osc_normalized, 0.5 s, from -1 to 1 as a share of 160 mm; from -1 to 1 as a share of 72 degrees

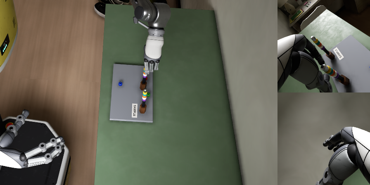R 363 -419 557, 54 84 7, 84 -54 -4, 104, tips 9 -10 133, 25 112 135, 7 113 135, -11 113 131. L 612 162 150, 0 1 -100, -4 100 1, 12, tips 16 -31 122, 18 -71 123, 7 -47 80, -11 -44 71. Base. Camera 585 -930 1444, 0 60 -80, 99 11 9

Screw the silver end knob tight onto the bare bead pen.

[-0.003, 0.004, 0.002, 0.000, 0.000, 0.000, -1.00, 0.000, 0.000, 0.000, 0.000, 0.000, 0.000, 0.000, 0.000, 0.000, 0.000, 0.000, 0.000, -0.022, 0.009, 0.000, 0.002, 0.004, 0.659, 0.76, 0.000, 0.000, 0.000, 0.000, 0.000, 0.000, 0.000, 0.000, 0.000, 0.000, 0.000, 0.000, 0.000, 0.000, 0.000]
